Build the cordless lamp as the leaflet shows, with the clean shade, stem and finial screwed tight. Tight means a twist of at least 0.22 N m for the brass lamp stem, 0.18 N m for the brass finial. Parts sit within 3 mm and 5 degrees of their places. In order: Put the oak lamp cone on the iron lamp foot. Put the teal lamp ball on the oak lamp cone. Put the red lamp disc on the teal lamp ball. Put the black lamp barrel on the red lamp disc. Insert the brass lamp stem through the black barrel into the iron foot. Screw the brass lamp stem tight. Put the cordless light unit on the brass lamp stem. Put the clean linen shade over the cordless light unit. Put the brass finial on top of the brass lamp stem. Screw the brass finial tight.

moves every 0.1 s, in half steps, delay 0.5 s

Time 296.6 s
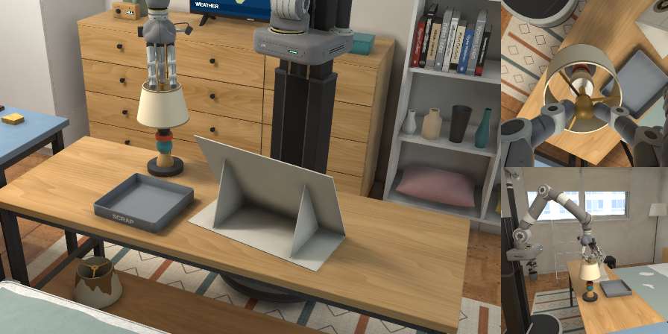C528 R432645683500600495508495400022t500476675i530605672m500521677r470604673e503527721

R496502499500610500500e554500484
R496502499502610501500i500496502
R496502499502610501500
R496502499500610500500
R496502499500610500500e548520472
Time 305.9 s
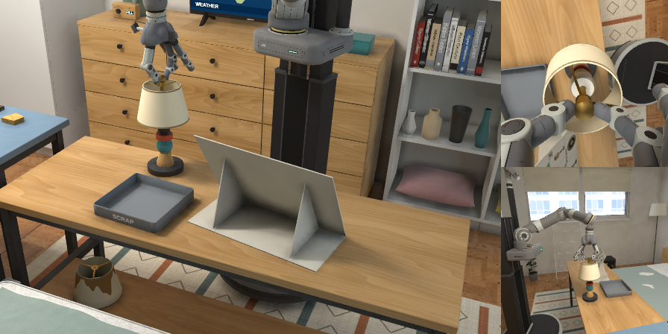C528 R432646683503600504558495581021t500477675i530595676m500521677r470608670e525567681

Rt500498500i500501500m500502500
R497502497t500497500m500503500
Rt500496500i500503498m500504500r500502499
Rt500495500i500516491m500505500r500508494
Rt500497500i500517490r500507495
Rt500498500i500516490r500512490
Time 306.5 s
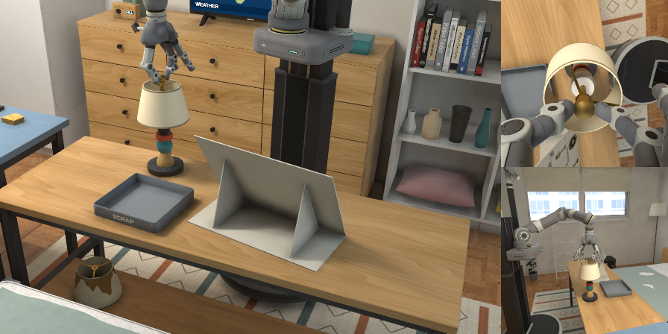C528 R432646683503600503559496581025t500475676i530596676m500523678r470608670e525567681

Ri500514489r500510492
R496494499502498501500t500494500i500511491m500506500r500509492
R500472500503494503500t500493500i500508494m500507500r500509492
R509450507504490507500r500508492
R529442521506482514500r500508493
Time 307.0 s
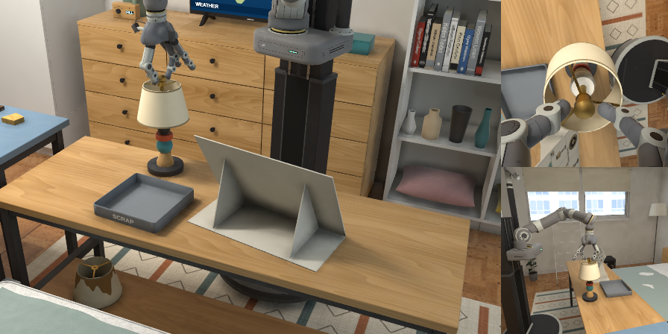C528 R432646683503600503559496581035t500470676i530610668m500528678r470613667e525567681

R546446534509476519500r500505496
R554458543508472521500r500505496
R556470545508472521500i500500499r500501499
R555476547508474521500
R554482545507474519500i500501499r500501499
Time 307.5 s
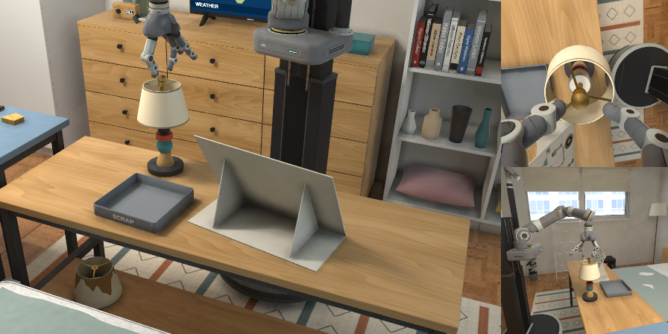C528 R434638685498600505554496584048t500463676i530624657m500535678r470620661e528564682

R551488540506478516500e622494554
R543492537504482514500
R535494529503486511500
R527496522504490509500
R518500516502494507500
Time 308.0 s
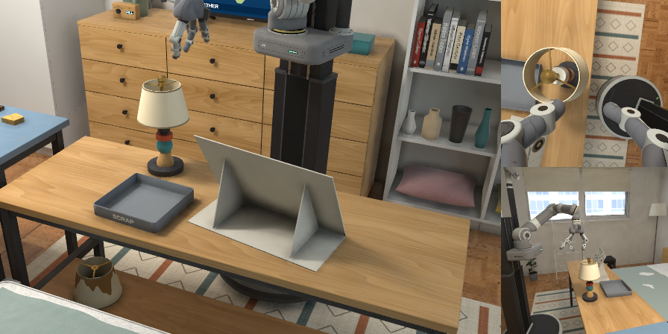C528 R449627698476597508531500595050t500462676i530624657m500536678r470623659e557557689

R512502510501498502500
hold
R496502499502500501500
hold
hold
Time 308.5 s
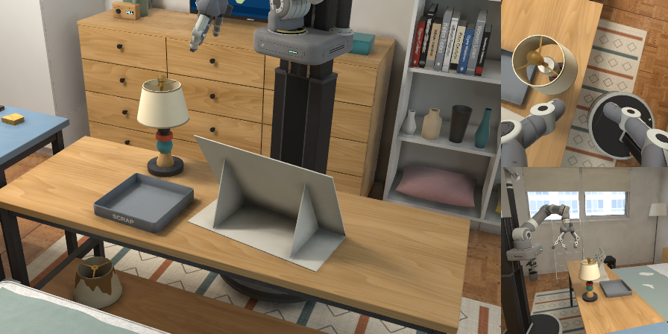C528 R460625707464593505517501599050t500462676i530625657m500536678r470623659e579558698

hold
hold
hold
hold
hold
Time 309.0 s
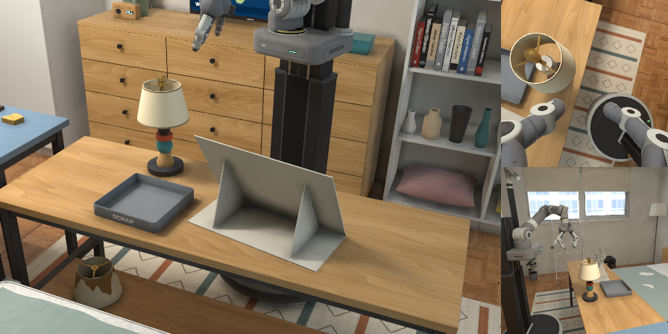C528 R461625708463593506516500599050t500462676i530625657m500536678r470623659e581559700

hold
hold
hold
hold
hold
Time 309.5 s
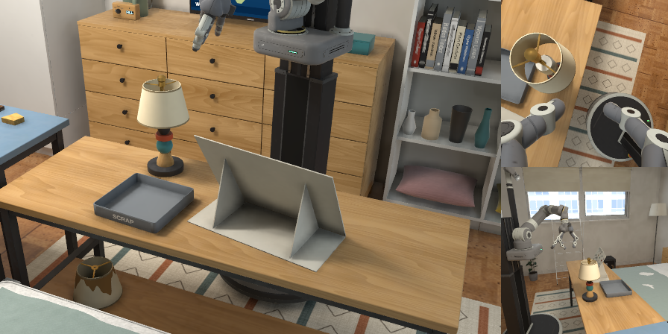C528 R461625708463593506516500599050t500462676i530625657m500536678r470623659e581559700

hold
hold
hold
hold
hold
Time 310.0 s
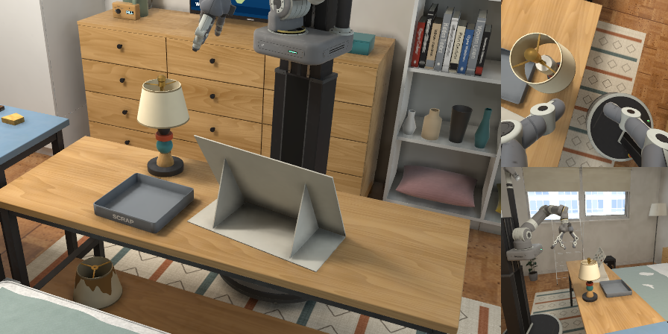C528 R461625708463593506516500599050t500462676i530625657m500536678r470623659e581559700

done
